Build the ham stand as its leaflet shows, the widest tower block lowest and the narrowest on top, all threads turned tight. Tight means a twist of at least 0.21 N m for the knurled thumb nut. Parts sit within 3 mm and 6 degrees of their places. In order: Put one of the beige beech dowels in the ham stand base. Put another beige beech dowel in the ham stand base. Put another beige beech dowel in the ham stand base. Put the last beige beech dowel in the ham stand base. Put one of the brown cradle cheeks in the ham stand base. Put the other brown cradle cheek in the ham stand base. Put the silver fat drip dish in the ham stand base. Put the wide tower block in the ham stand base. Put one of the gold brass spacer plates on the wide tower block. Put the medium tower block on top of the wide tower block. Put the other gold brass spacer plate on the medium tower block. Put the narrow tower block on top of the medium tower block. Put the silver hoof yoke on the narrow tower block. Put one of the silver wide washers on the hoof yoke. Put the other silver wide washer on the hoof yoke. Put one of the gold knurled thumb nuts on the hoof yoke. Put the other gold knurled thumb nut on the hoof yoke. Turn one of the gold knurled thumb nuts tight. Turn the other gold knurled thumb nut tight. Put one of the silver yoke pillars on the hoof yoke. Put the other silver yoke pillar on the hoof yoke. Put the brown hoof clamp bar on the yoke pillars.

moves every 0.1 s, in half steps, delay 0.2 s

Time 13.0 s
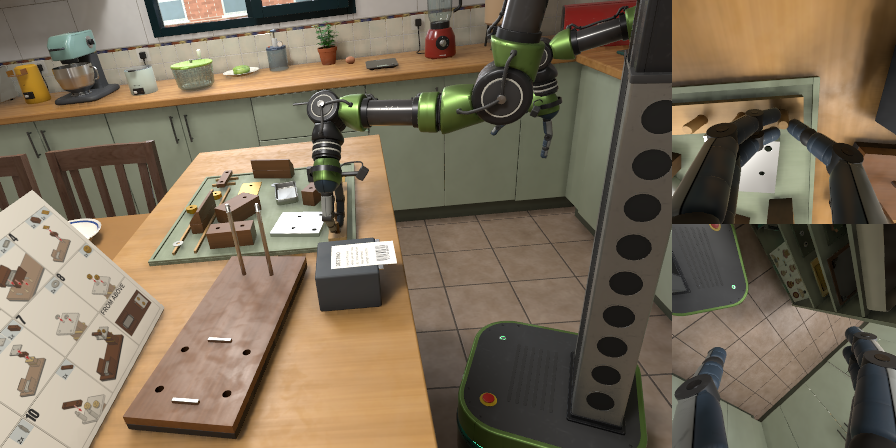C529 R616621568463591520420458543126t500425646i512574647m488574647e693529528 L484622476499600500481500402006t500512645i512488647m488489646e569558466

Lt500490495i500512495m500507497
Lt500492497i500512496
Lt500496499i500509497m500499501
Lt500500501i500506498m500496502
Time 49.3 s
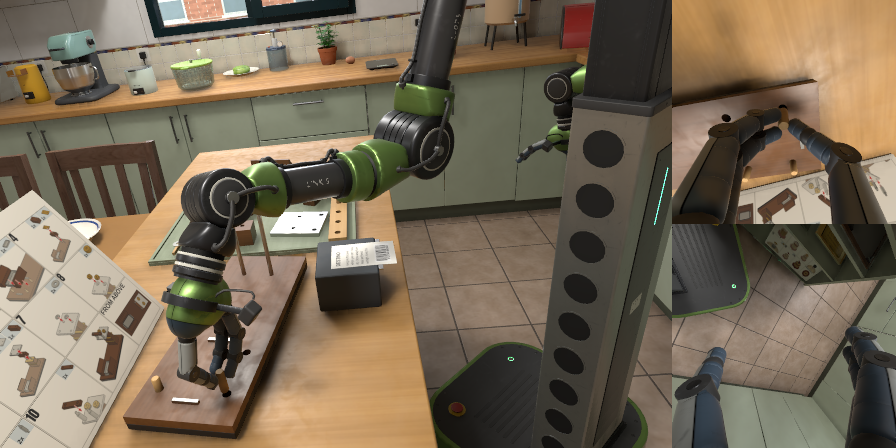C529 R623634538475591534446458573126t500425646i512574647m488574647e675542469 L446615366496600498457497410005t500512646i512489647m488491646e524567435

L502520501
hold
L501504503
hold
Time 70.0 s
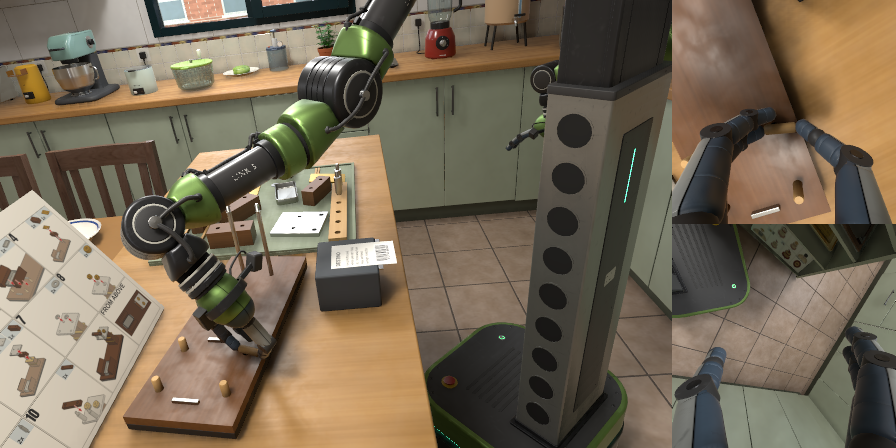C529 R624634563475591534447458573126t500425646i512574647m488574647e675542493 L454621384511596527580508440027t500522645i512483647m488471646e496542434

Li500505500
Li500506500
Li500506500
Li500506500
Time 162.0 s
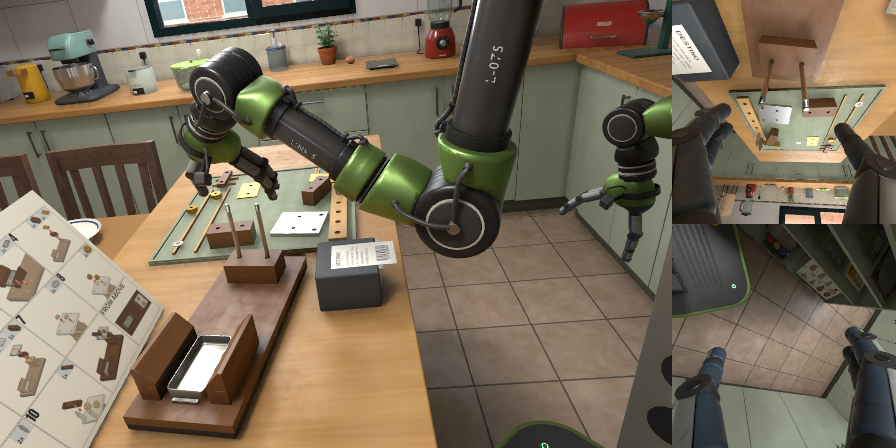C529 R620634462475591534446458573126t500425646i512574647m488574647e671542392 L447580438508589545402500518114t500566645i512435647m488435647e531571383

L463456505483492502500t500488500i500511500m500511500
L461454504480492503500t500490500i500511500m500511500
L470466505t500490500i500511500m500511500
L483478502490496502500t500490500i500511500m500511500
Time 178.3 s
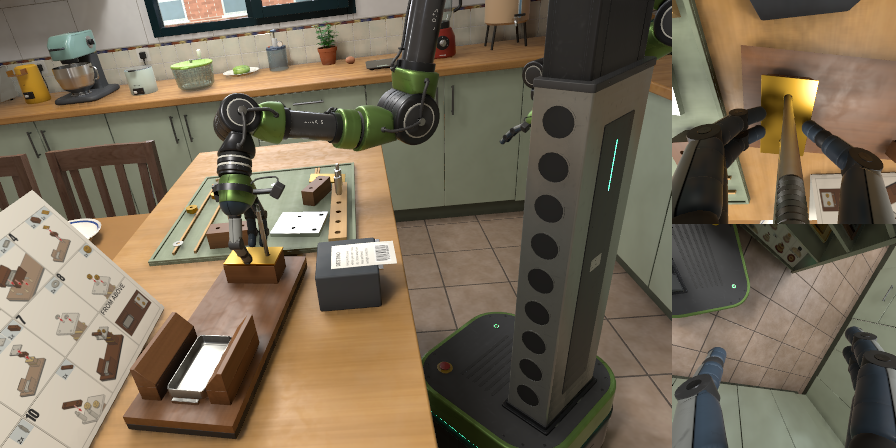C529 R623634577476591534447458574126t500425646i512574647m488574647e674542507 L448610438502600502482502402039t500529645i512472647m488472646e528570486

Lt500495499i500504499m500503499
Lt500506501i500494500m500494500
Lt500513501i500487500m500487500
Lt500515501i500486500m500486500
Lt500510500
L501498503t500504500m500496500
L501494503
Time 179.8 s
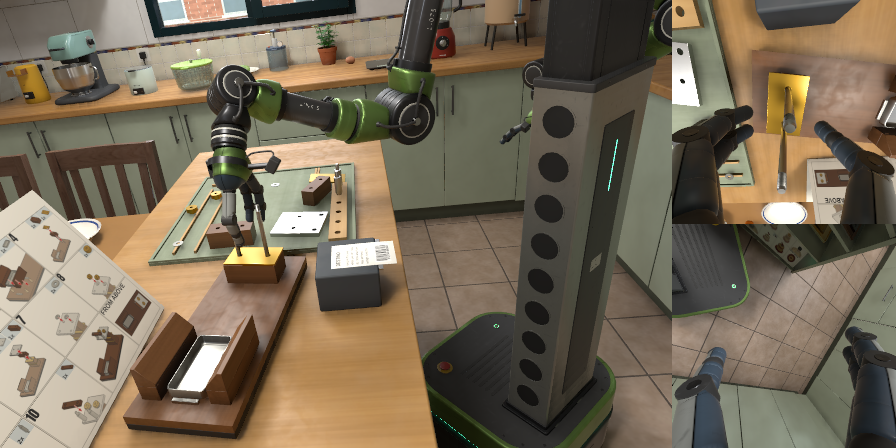C529 R623634577476591534447458574126t500425646i512574647m488574647e674542507 L448596438502600502482502402067t500543646i512458647m488459647e525569485

L461420581500490500500
L444452613500488500500
L433488634499486502500
L429520643499484502500
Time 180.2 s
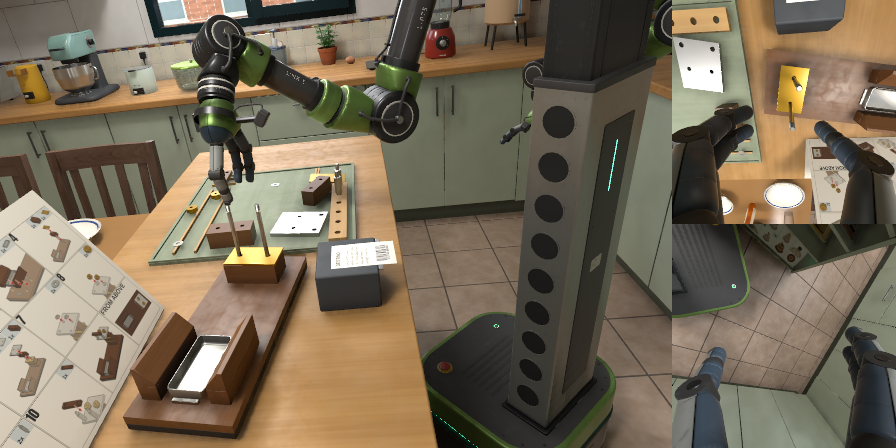C529 R623634577476591534447458574126t500425646i512574647m488574647e674542507 L445578443501600502485502401067t500543646i512458647m488459647e517566484

L433554639499484502500
L439580628499484502500
L448606611499488502500
L457626590499490502500
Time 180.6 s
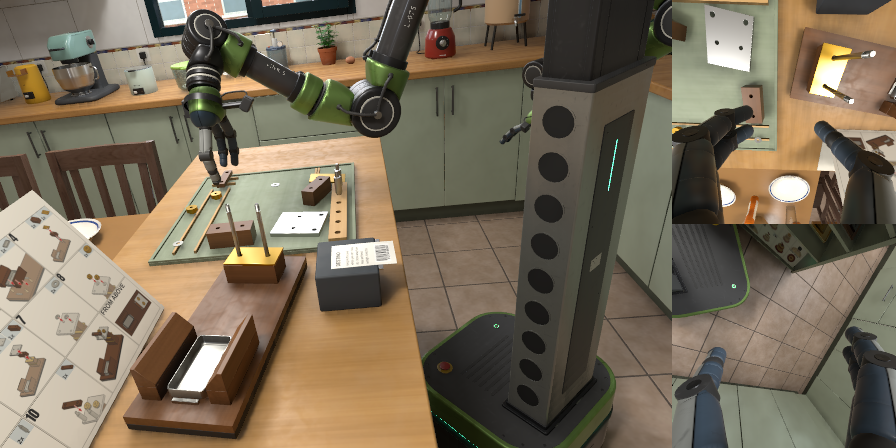C529 R623634577476591534447458574126t500425646i512574647m488574647e674542507 L435579464501600501492501400067t500543646i512458647m488459647e510564490

L469636567
L480634546499494502500
L490612527
L497586514
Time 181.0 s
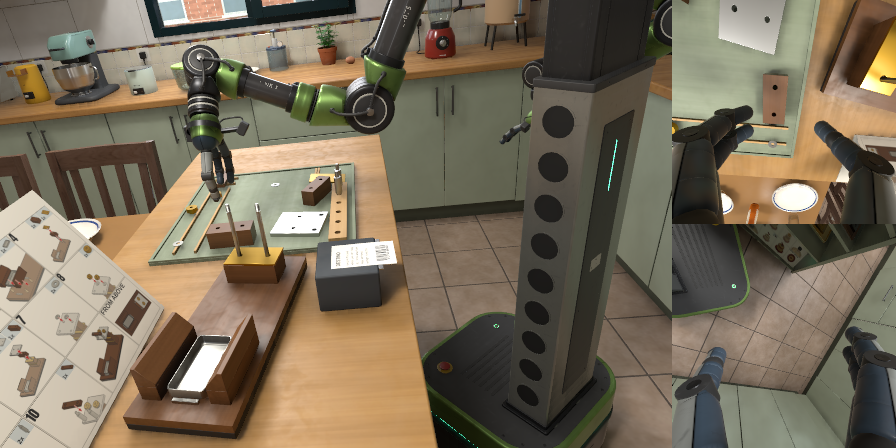C529 R623634577476591534447458574126t500425646i512574647m488574647e674542507 L427596479501600500499500400067t500543646i512458647m488459647e510564495

L501552507
L503526504502500501500
L502510501
hold
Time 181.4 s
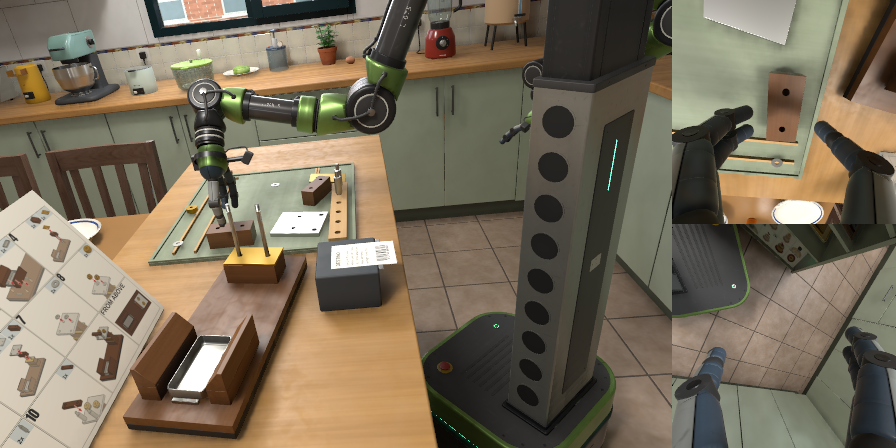C529 R623634577476591534447458574126t500425646i512574647m488574647e674542507 L426611483500600500500500400067t500543646i512458647m488459647e511565496

hold
hold
hold
hold
L503510499t500498500i500502500m500502500
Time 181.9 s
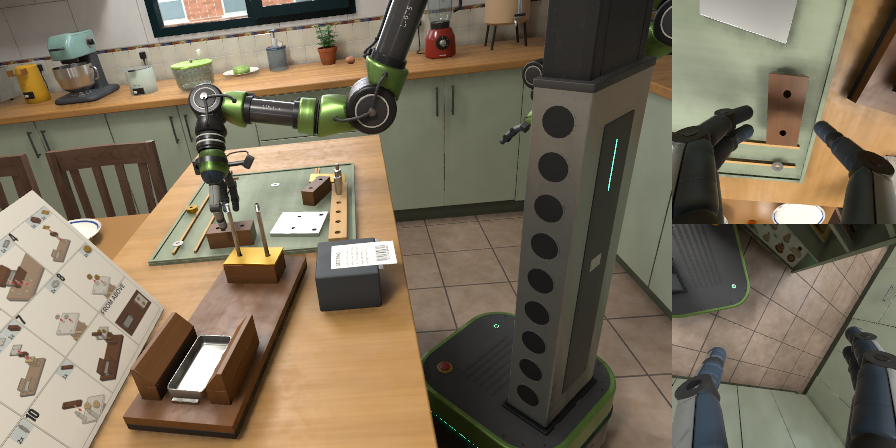C529 R623634577476591534447458574126t500425646i512574647m488574647e674542507 L426613483500600500500500400067t500543646i512458647m488459647e511565496

L504522500t500489499i500508500m500508500
L504536500t500497500i500502500m500502500
L504544500t500488498i500510499m500510499
L503544499t500502500i500499500m500499500
L503540499i500499500m500499500
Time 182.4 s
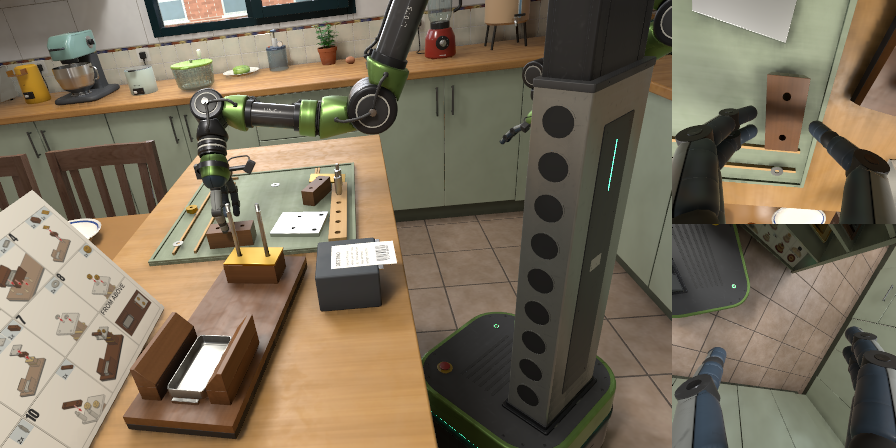C529 R623634577476591534447458574126t500425646i512574647m488574647e674542507 L426615483500600500500500400056t500536645i512463647m488463647e512565496

L503526499
hold
hold
hold
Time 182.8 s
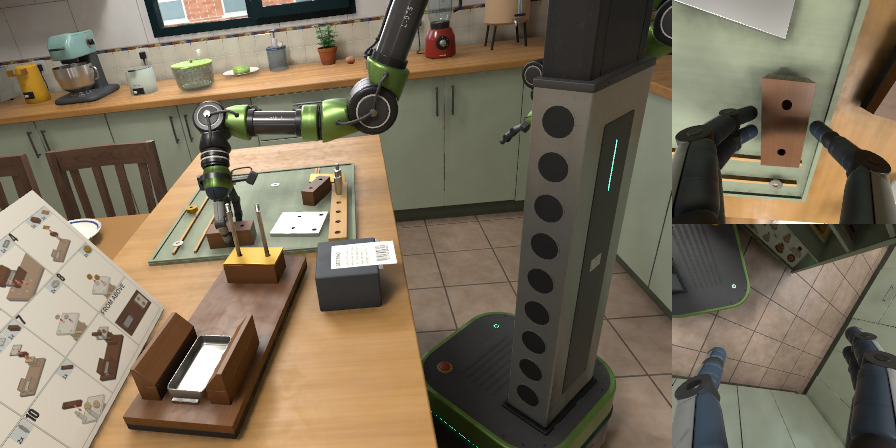C529 R623634577476591534447458574126t500425646i512574647m488574647e674542507 L426622482500600500500500400058t500538645i512463646m488463646e512565496

hold
Lt500496500i500504500m500504500
Lt500495500i500505500m500505500
Li500505500
Lt500495500i500505500m500505500
Lt500495500i500505500m500505500
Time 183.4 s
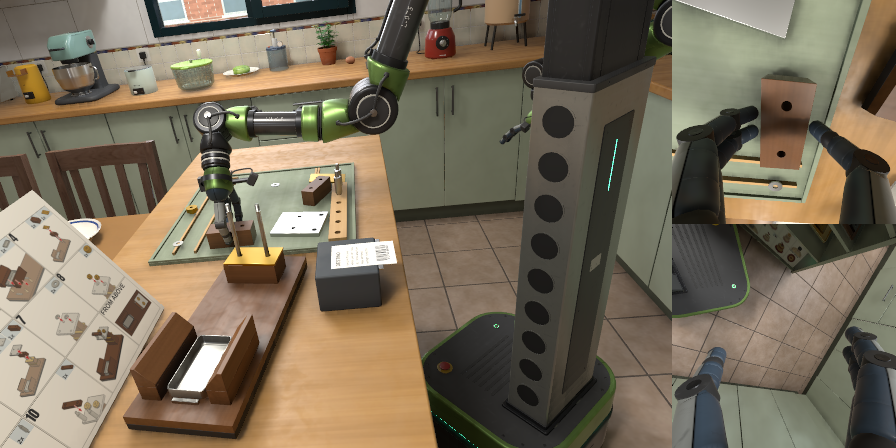C529 R623634577476591534447458574126t500425646i512574647m488574647e674542507 L426623482500600500500500400053t500536645i512465647m488465646e512565496

Li500505500m500505500
Lt500496500i500505500m500505500
Lt500496499i500503499m500503499
Lt500486497i500510498m500510498
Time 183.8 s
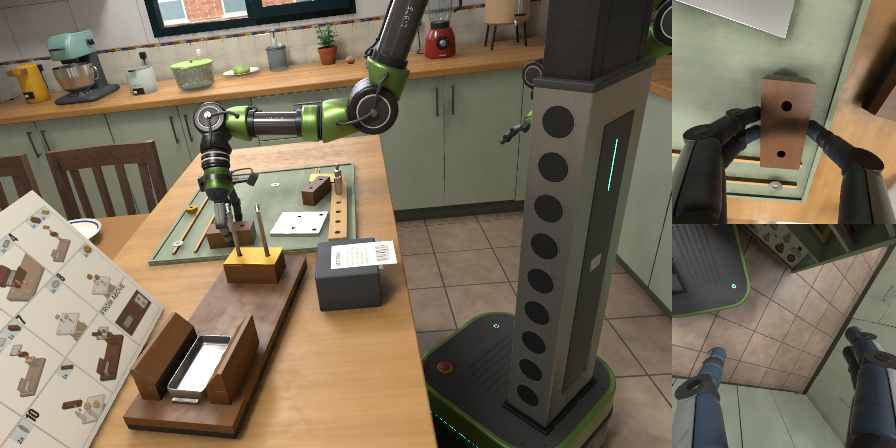C529 R623634577476591534447458574126t500425646i512574647m488574647e674542507 L426623482500600500500500400043t500531645i512471647m488470647e512565496

Lt500477492i500517495m500517495
Lt500475491i500519494m500519494
Li500520494m500520494
L502498501i500521494m500521494
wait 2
L502480501
L502456501
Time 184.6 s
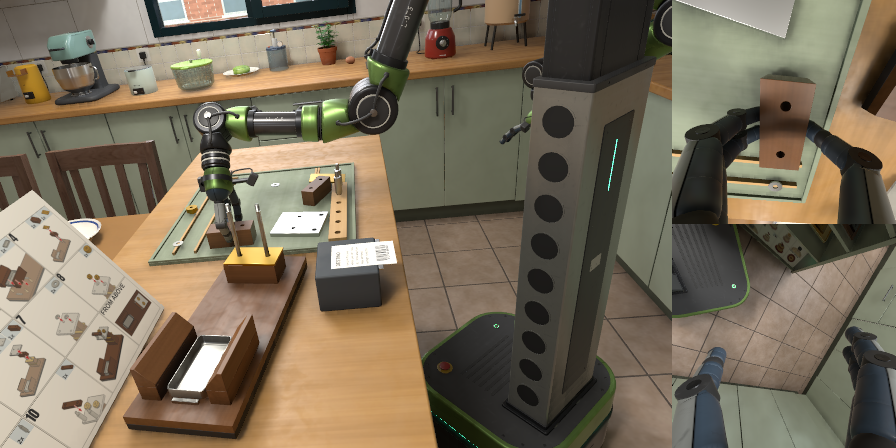C529 R623634577476591534447458574126t500425646i512574647m488574647e674542507 L426623482500600500500500400040t500528644i512471646m488471646e512565496

L504420497499502502500
L506388492
L513362480500504500500
L521348466500504500500
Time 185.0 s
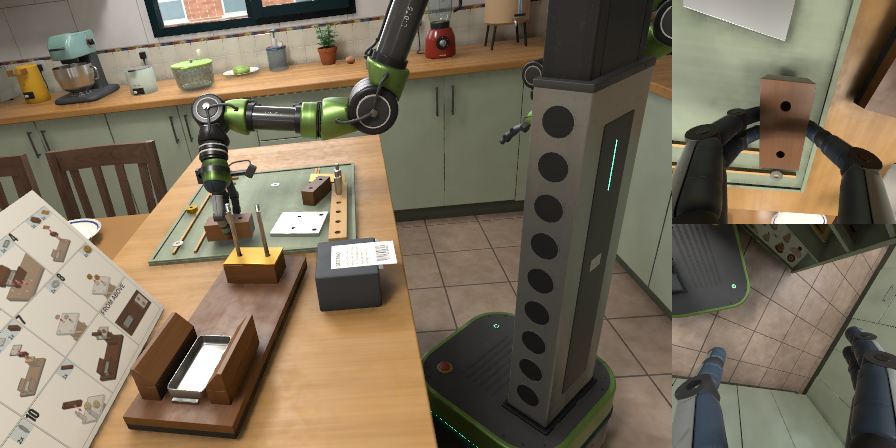C529 R623634577476591534447458574126t500425646i512574647m488574647e674542507 L426616482500600500500500400040t500528644i512471646m488471646e512565496

L531346446500506500500
L538350428500508500500
L549364408498510499500
L557382392498512499500
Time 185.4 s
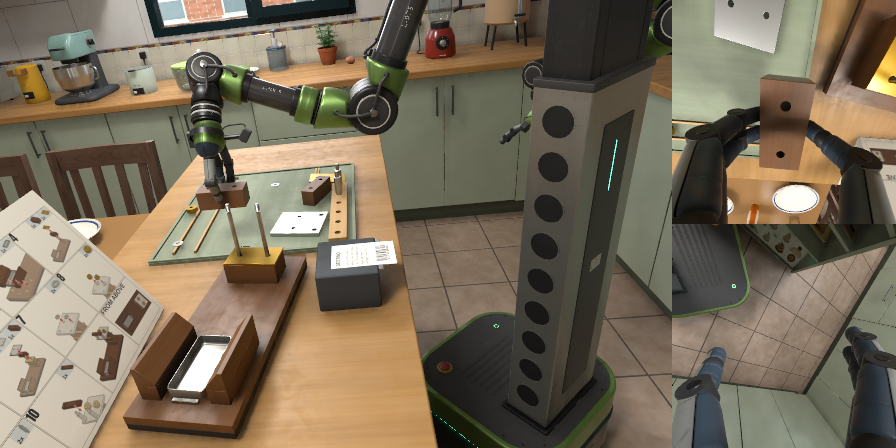C529 R623634577476591534447458574126t500425646i512574647m488574647e674542507 L428594477499600500497500400040t500528644i512471646m488471646e511565495

L566406376498514499500
L571428366500516500500
L571454366500516500500
L568478373500516500500
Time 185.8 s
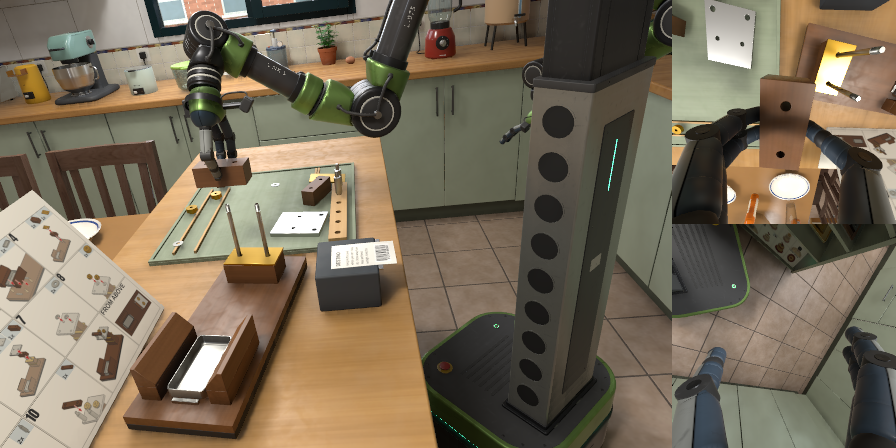C529 R623634577476591534447458574126t500425646i512574647m488574647e674542507 L436577460499600500491500400040t500528644i512471646m488471646e511565490

L555502400498512499500
L540516429498508499500
L523516460
hold
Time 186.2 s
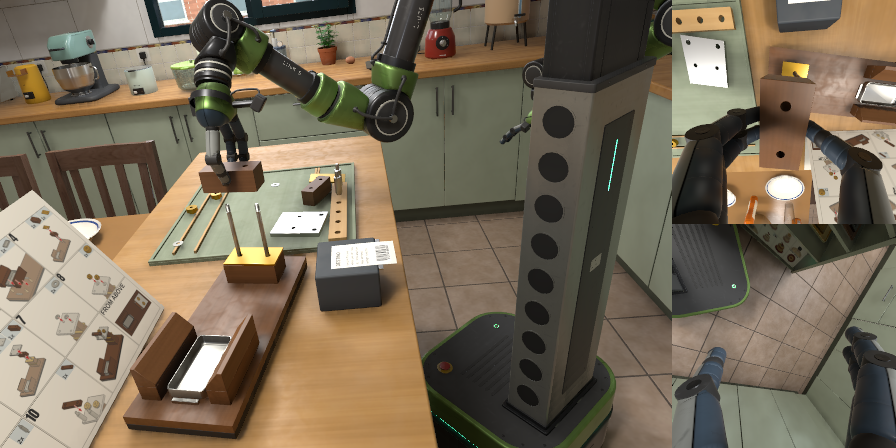C529 R623634577476591534447458574126t500425646i512574647m488574647e674542507 L445573442500600501483501401040t500528644i512471646m488471646e515566483

hold
L503500499
hold
hold
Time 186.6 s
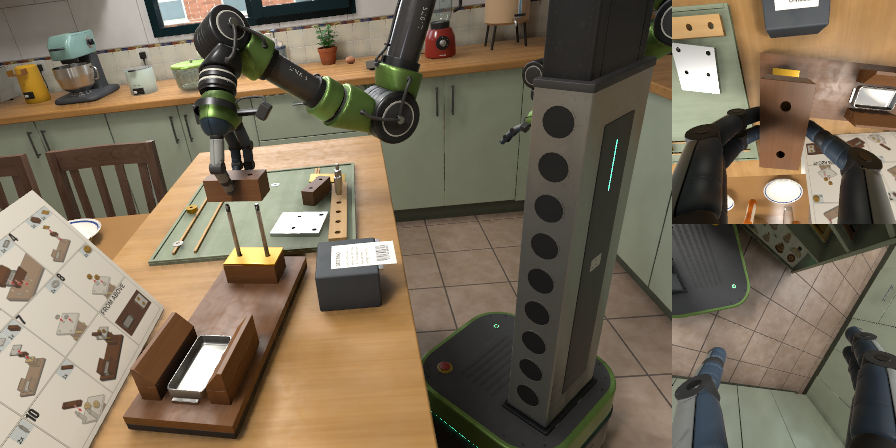C529 R623634577476591534447458574126t500425646i512574647m488574647e674542507 L447575438500600500482500402040t500528644i512471646m488471646e518566482

L503508499502500501500
L503518499
L503524499503500499500
L503524499
L502522501
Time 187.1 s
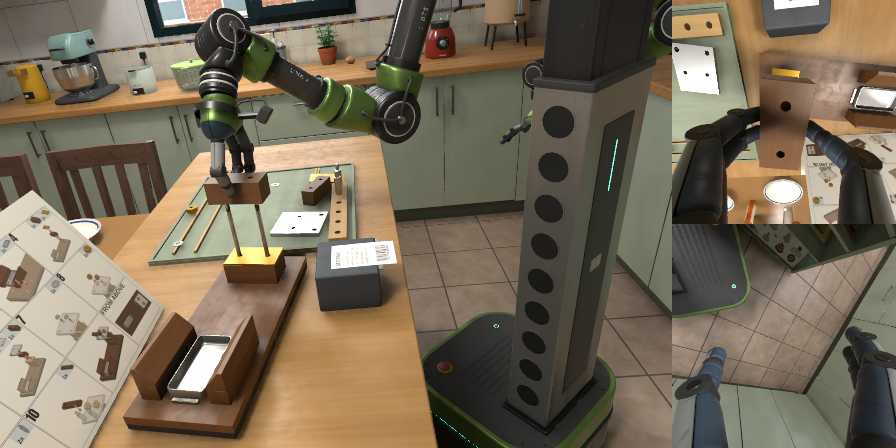C529 R623634577476591534447458574126t500425646i512574647m488574647e674542507 L447577438500600501482501402040t500528644i512471646m488471646e518567482

L502520501
L502514501
hold
hold
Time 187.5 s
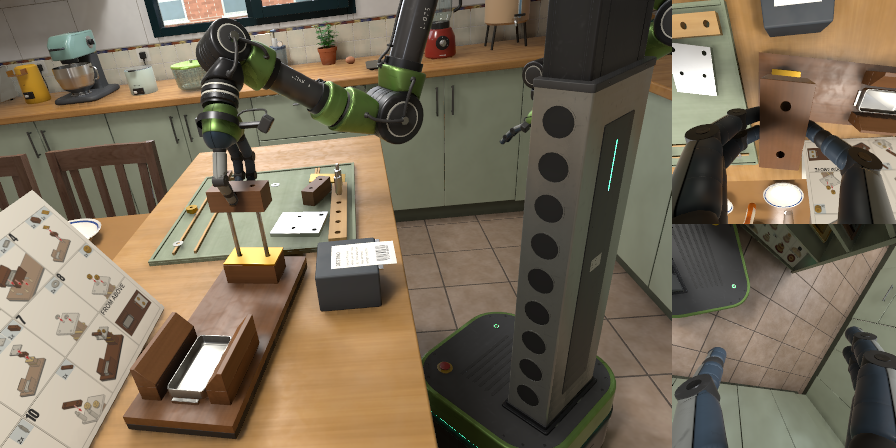C529 R623634577476591534447458574126t500425646i512574647m488574647e674542507 L447581438500600501482501402040t500528644i512471646m488471646e520567483

hold
hold
L502516501
L502536501
L502564501
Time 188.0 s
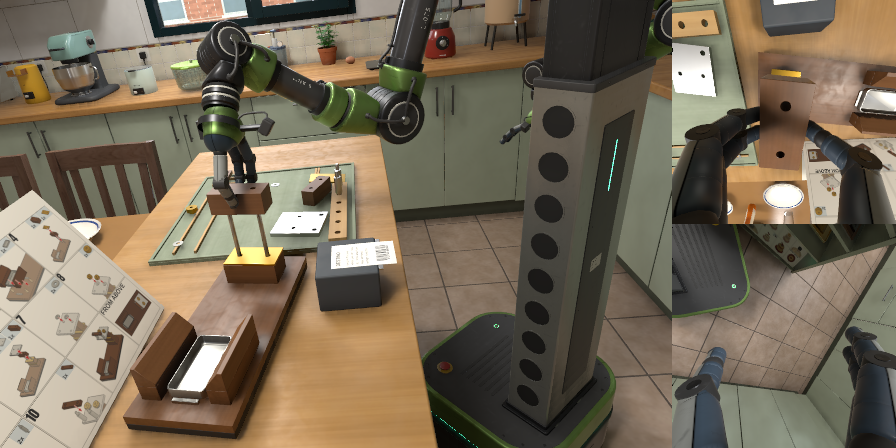C529 R623634577476591534447458574126t500425646i512574647m488574647e674542507 L447582438500600501482501402040t500528644i512471646m488471646e520567483

L502588501
L500606500
L500598500
L502578501
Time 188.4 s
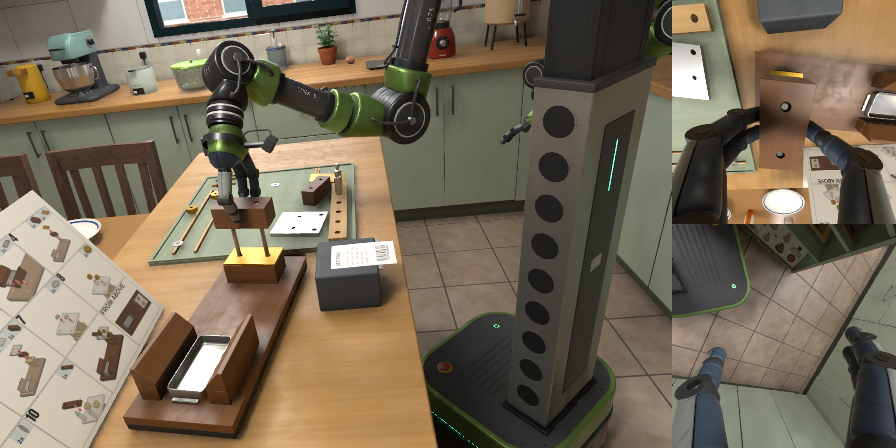C529 R624634577476591534447458574126t500425646i512574647m488574647e674542507 L448589438500600501482501402040t500528644i512471646m488471646e523568484

L504560502
L502542501
L502532501
L502520501
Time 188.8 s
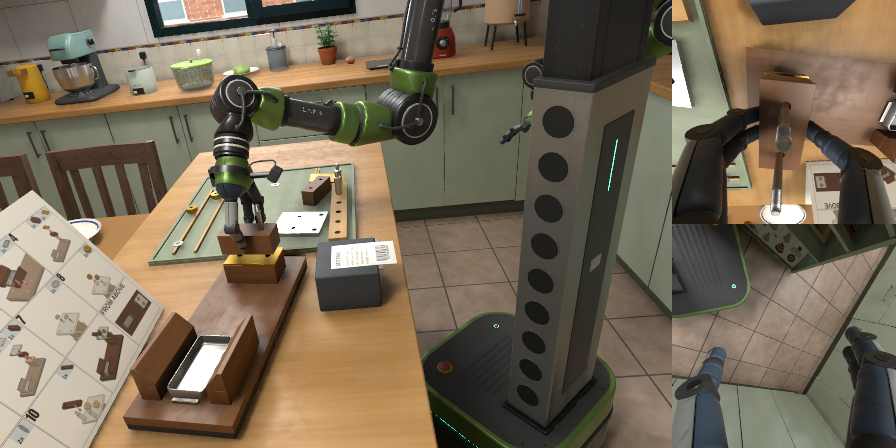C529 R623634577476591534447458574126t500425646i512574647m488574647e674542507 L447603438500600501482501402040t500528644i512471647m488471647e527569486

L502510501
hold
L502500501
hold
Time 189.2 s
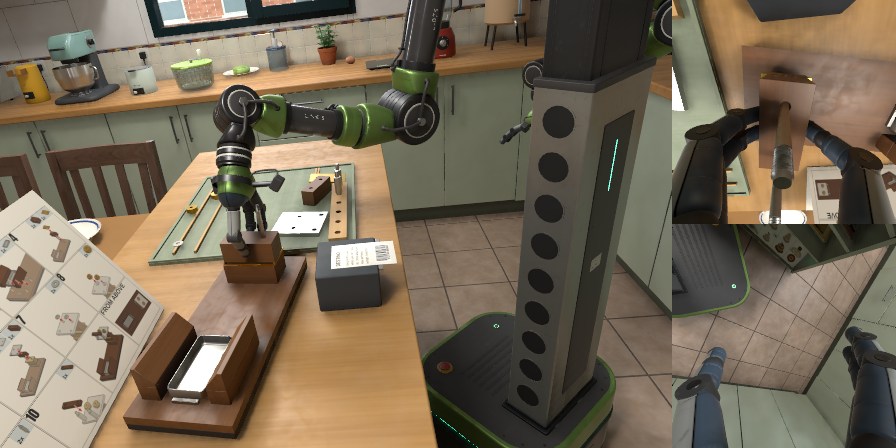C529 R623634577476591534447458574126t500425646i512574647m488574647e674542507 L447606438500600501482501402040t500528644i512471647m488471647e528570486

hold
Lt500488497i500511498m500511498
Lt500501500i500501500m500501500
Lt500502500i500499500m500499500
Lt500502500i500497500m500497500
L500498500t500503500i500496500m500496500
L500494500t500508501i500492500m500492500
L502476501t500517501i500485500m500485500
L502452501t500523501i500479500m500479500
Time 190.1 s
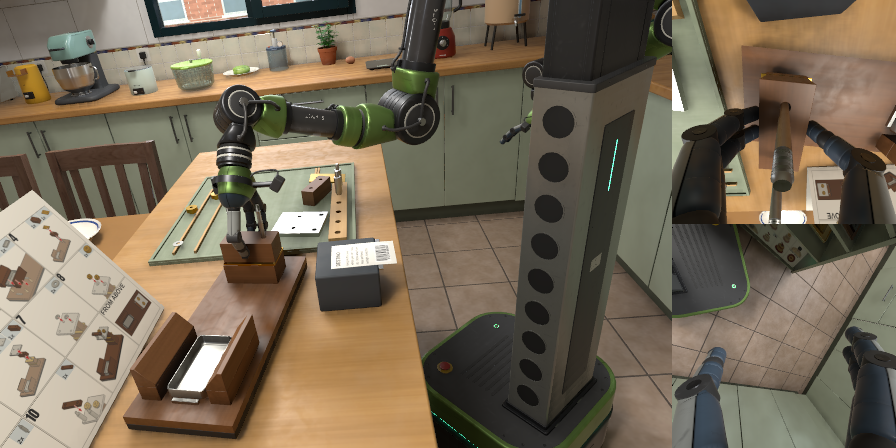C529 R623634577476591534447458574126t500425646i512574647m488574647e674542507 L447607437500600501482501402047t500531644i512467647m488467647e528570486

L502414501t500525501i500475500m500476500
L501384503t500519500
L503370504500502500500i500490499m500490499
L503374511500504500500
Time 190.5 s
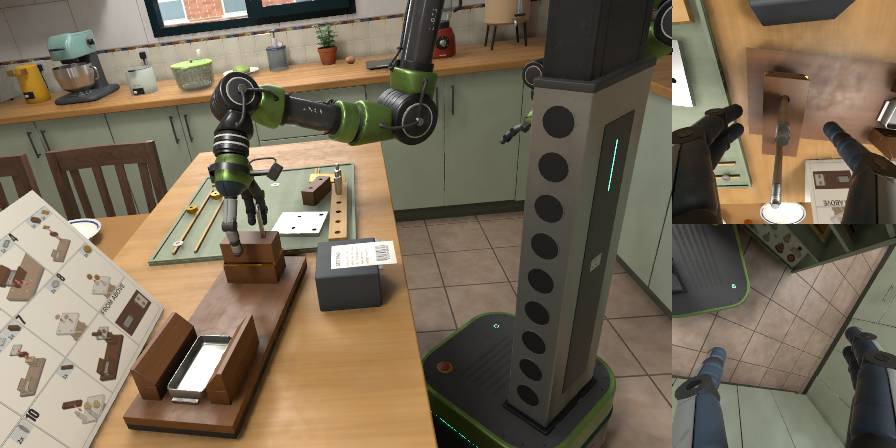C529 R623634577476591534447458574126t500425646i512574647m488574647e674542507 L447599437500600501482501402096t500557646i512443648m488443647e527569486

L513400536500514500500
L520428569500524500500
L532458610498538499500
L539478643497548501500
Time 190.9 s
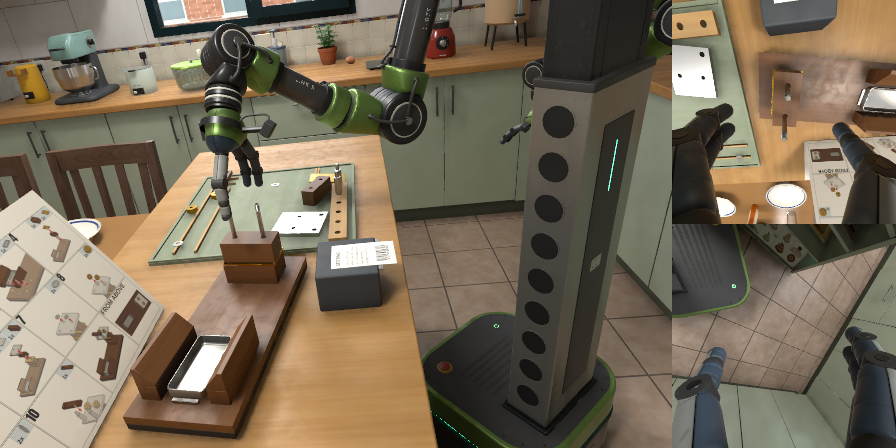C529 R623634577476591534447458574126t500425646i512574647m488574647e674542507 L448581440500600501479501402109t500564646i512437647m488437647e522568484

L545494662496556503500
L549504673496560503500
L550510674496562503500
L550514674497562501500
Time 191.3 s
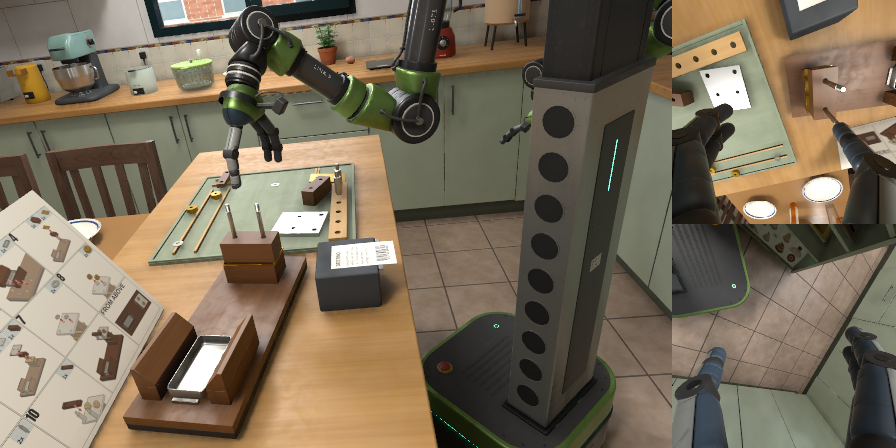C529 R623634577476591534447458574126t500425646i512574647m488574647e674542507 L454578460499600499456499410110t500564646i512437647m488437646e530570490

L550520674497562501500
L550526674499560502500
L550530674498560504500
L549534673500560504500
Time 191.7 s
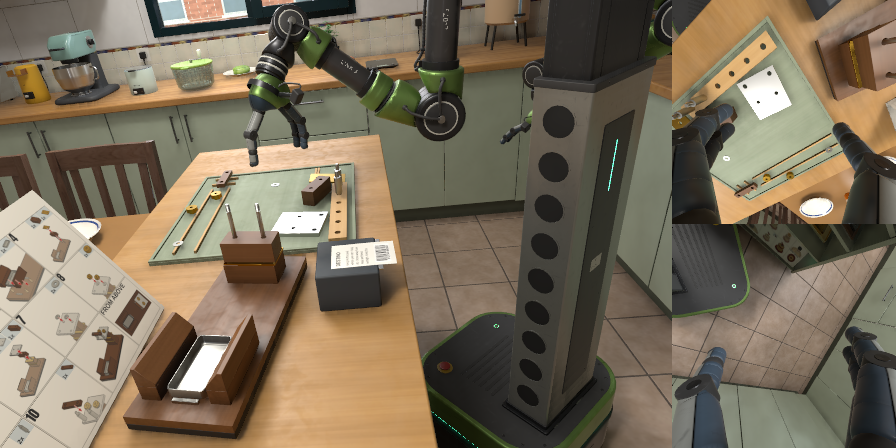C529 R624634577476591534447458574126t500425646i512574647m488574647e674542507 L461580486498600497429496429110t500564646i512437647m488437646e545572494

L549540673500562504500
L548546670501560503500
L547556668501560503500
L545564667501558503500
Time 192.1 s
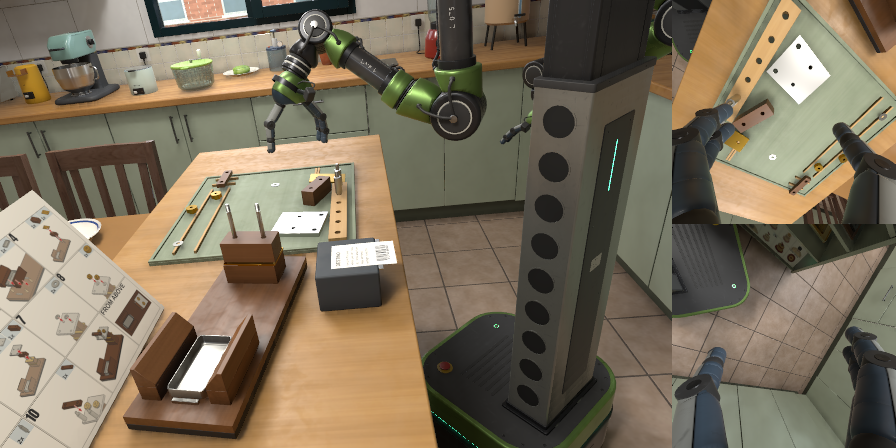C529 R624634577476591534447458574126t500425646i512574647m488574647e674542507 L469585512494600496411493455110t500564646i512437647m488437646e555572491

L544578659503556504500
L542590651503554504500
L537604631503546504500
L530612606504538502500
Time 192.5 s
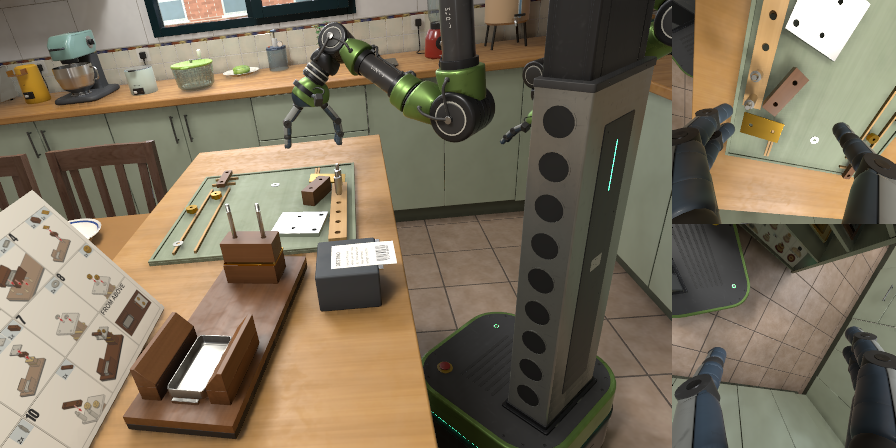C529 R624634577476591534447458574126t500425646i512574647m488574647e674542507 L476594537492600497402491483110t500564646i512437647m488437646e556571486

L521606572502526501500
L513588543
L507560522
hold
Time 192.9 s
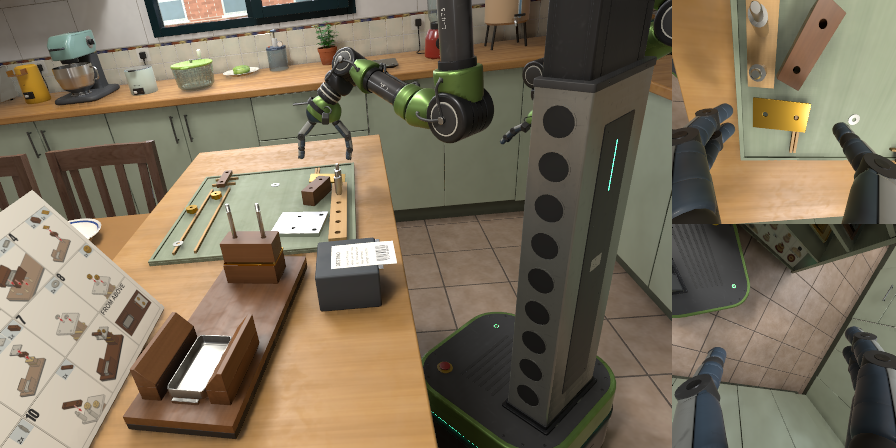C529 R624634577476591534447458574126t500425646i512574647m488574647e674542507 L480610553490600499401490503110t500564646i512437647m488437646e554571485

L501514503503502499500
hold
hold
hold
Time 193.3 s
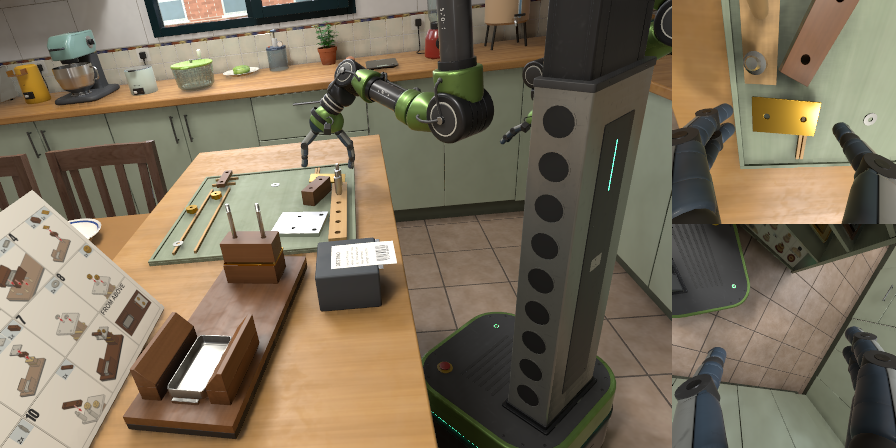C529 R624634577476591534447458574126t500425646i512574647m488574647e674542507 L481616554490600500401490505110t500564646i512437647m488437646e554571485

hold
hold
L498500499
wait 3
L497512501499500502500
L496526500499498502500
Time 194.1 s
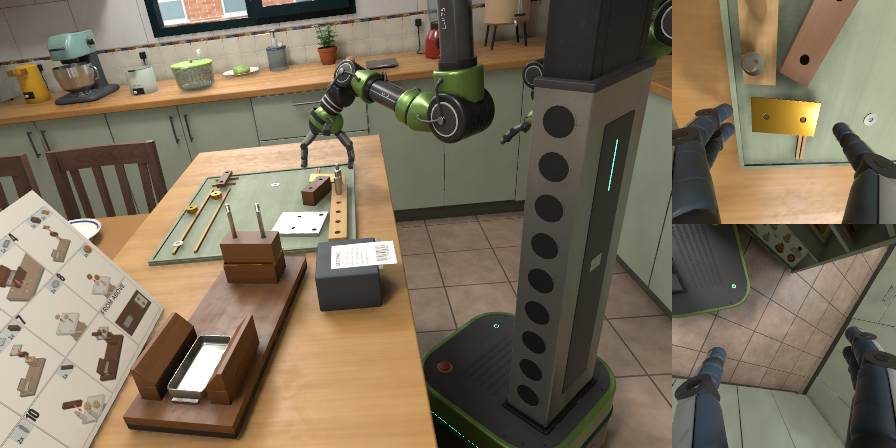C529 R624634577476591534447458574126t500425646i512574647m488574647e674542507 L481616554491600501401491505110t500564646i512437647m488437646e554571484

L495538502498498504500
L495544502
L495542502
L496536500
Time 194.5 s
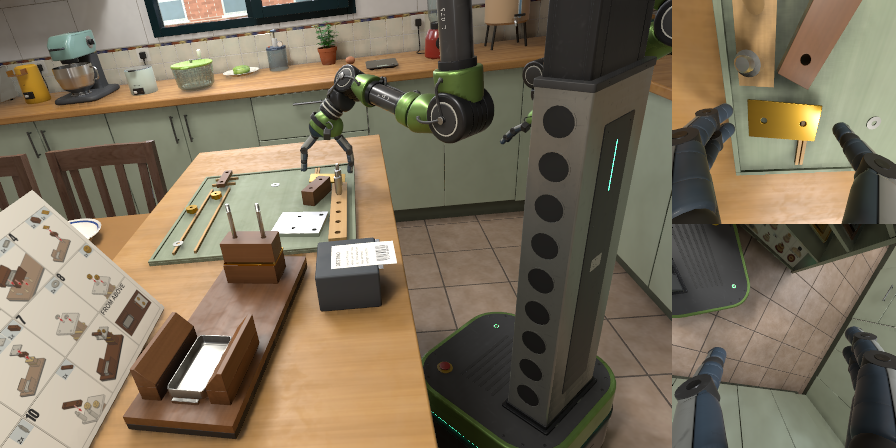C529 R624634577476591534447458574126t500425646i512574647m488574647e674542507 L480620554490599500401490504110t500564646i512437647m488437646e554571485

L497524501
hold
L500506500
hold
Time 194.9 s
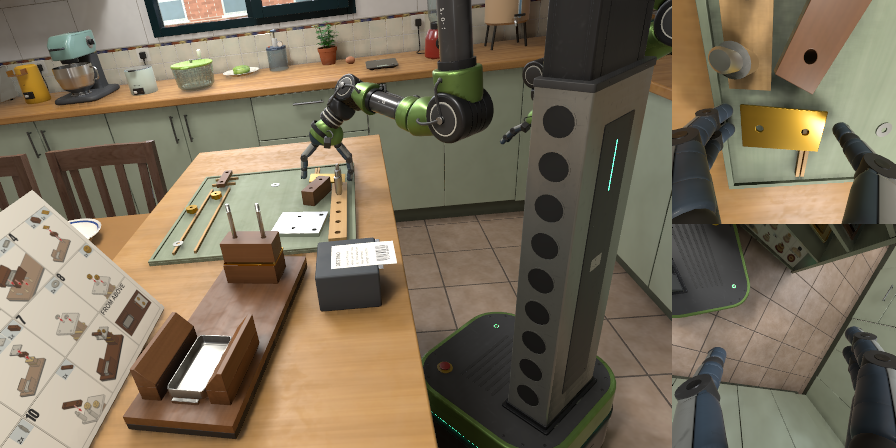C529 R624634577476591534447458574126t500425646i512574647m488574647e674542507 L479625555489599500401489504109t500564646i512437647m488438646e554571485

Lm500499500
hold
Lt500496500i500504500m500504500
Lt500488500i500512500m500511500
Li500511500
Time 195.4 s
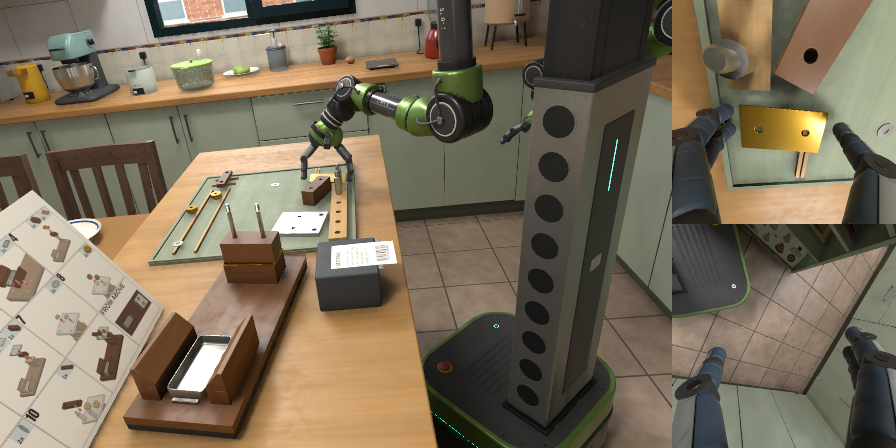C529 R624634577476591534447458574126t500425646i512574647m488574647e674542507 L479625555489599500401489504109t500564646i512438647m488438647e554571485

Lt500497500i500502500m500503500
Lt500496501i500503501m500504501
hold
Lt500494500i500506500m500506500
hold
Lm500505500
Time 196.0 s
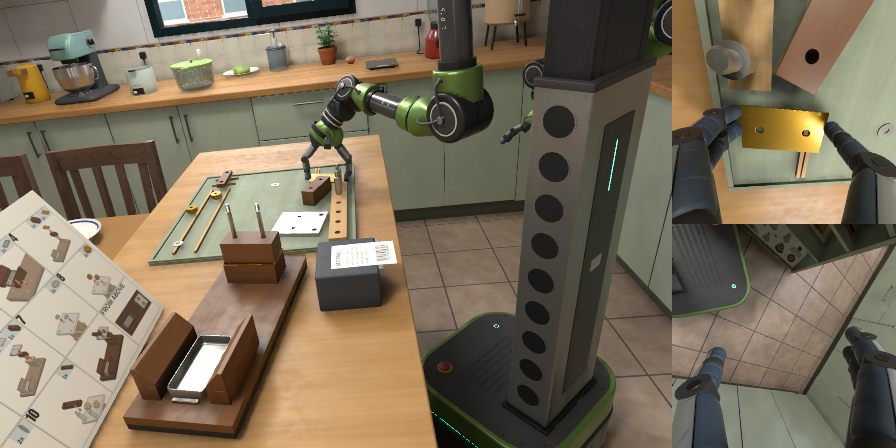C529 R624634577476591534447458574126t500425646i512574647m488574647e674542507 L479625555489599500401489504090t500554646i512446647m488446647e554571485

Lt500494500i500506500m500507500
Lt500493500i500507500
Lt500496500i500504500m500505500
Lt500499500m500501501
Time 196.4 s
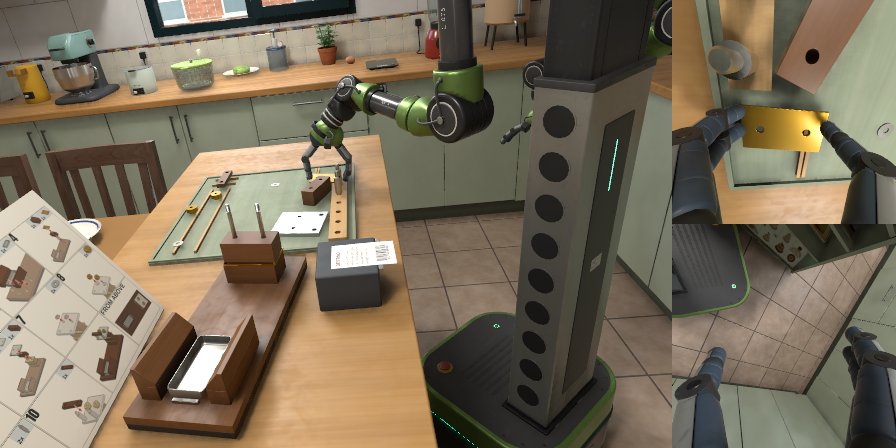C529 R624634577476591534447458574126t500425646i512574647m488574647e674542507 L479625555489599500401489504083t500550646i512450646m488450646e554571485

Lt500499500i500504500m500504500
L491504500t500500499i500503500
L483506498502500501500m500503500
L476504499t500501500
L473504499501500503500
hold
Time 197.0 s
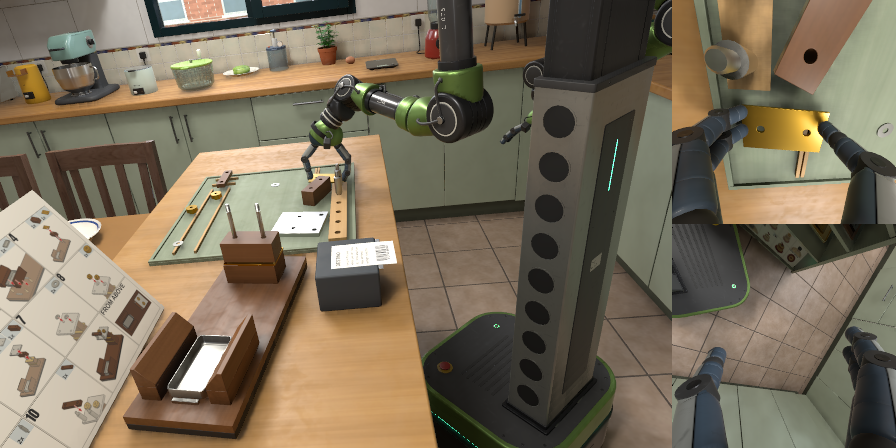C529 R624634577476591534447458574126t500425646i512574647m488574647e674542507 L479625555489599500401489504077t500547645i512452646m488452646e554571485

L482504500500500504500
Li500508501m500508501
hold
hold
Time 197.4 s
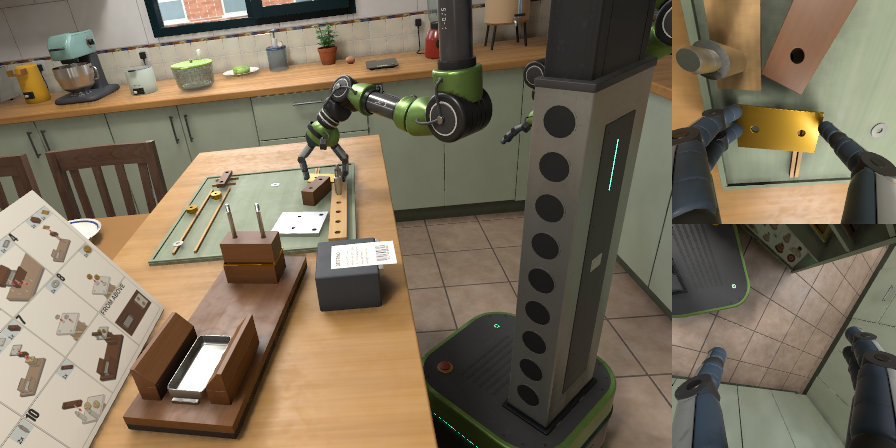C529 R624634577475591534447458574126t500425646i512574647m488574647e674542507 L476625555489599500401489504081t500548645i512449646m488449646e553572487

hold
Li500504500
L497504501t500504501i500500501m500500501
Lt500511501i500492501m500493501
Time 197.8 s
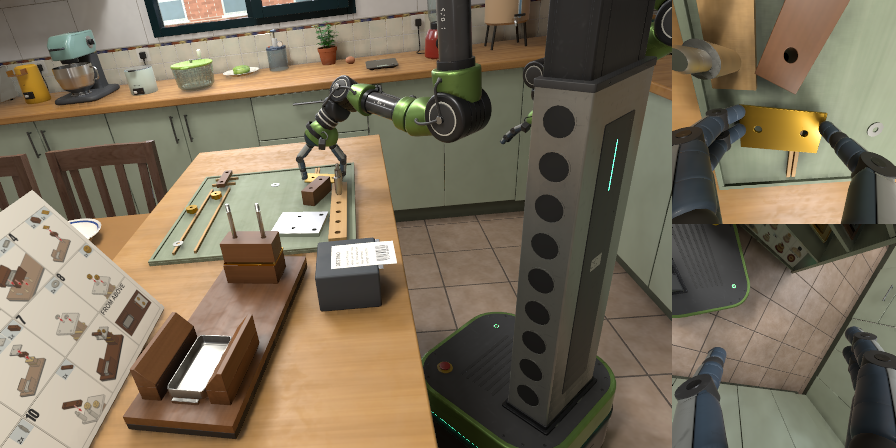C529 R624634577476591534447458574126t500425646i512574647m488574647e674542507 L476625555488599501401488504081t500548645i512450646m488450646e553572486

L496502500t500515500i500487500m500488500
L498502499t500513499i500487499m500487499
L500500500t500507499i500489499m500488499
L500486500i500496499
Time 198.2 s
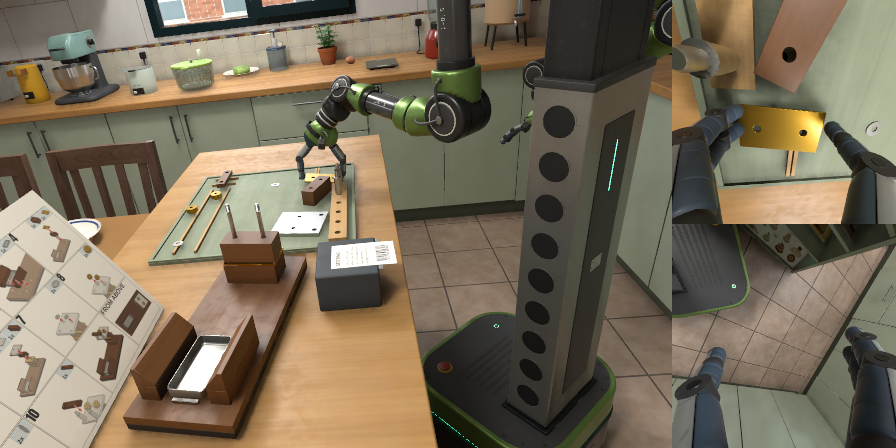C529 R624634577476591534447458574126t500425646i512574647m488574647e674542507 L475625555488599501401488504094t500557646i512445647m488446647e553572487

L500472500i500499500m500498500
L500464500i500501500m500501500
L500464500m500502500
L500474500
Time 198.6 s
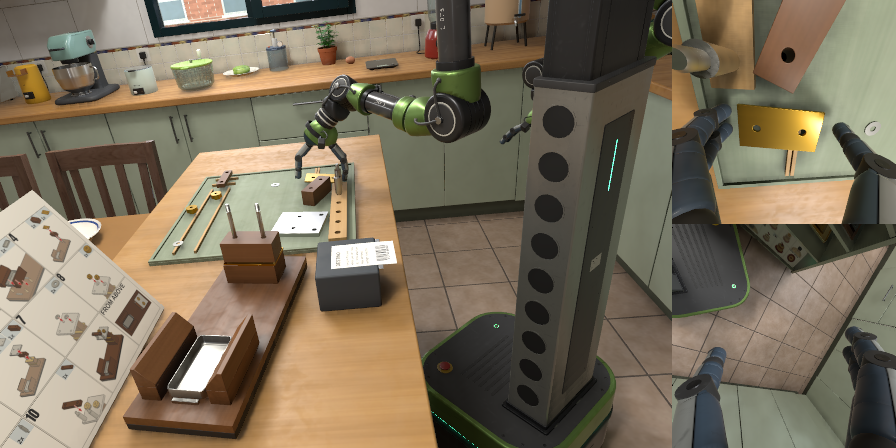C529 R624634577476591534447458574126t500425646i512574647m488574647e674542507 L475624555488599500401488504111t500564646i512436646m488435646e553572486

L500484500
hold
hold
hold
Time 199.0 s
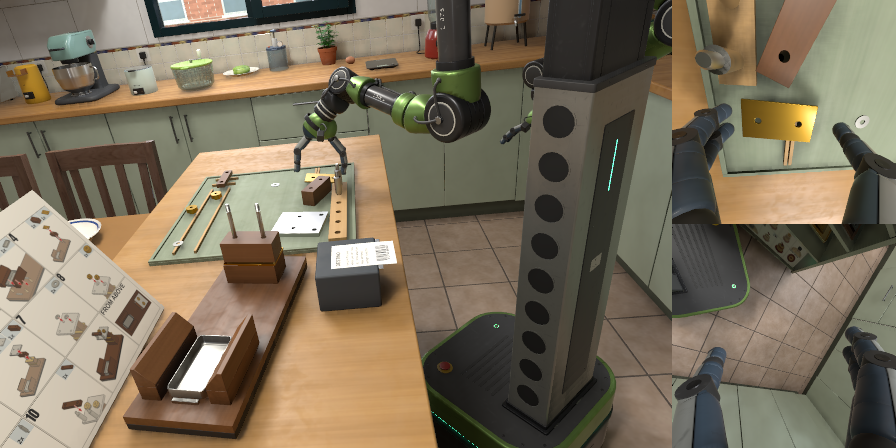C529 R624634577476591534447458574126t500425646i512574647m488574647e674542507 L475619555488599500401488504110t500564645i512436646m488437646e553572487

hold
L502494510508488498500t500492500i500509500m500509500
L503490520519476494500t500488500i500513500m500513500
L503486538534456491500t500488500i500513500m500513500
L502484551550438488500t500488500i500513500m500512500
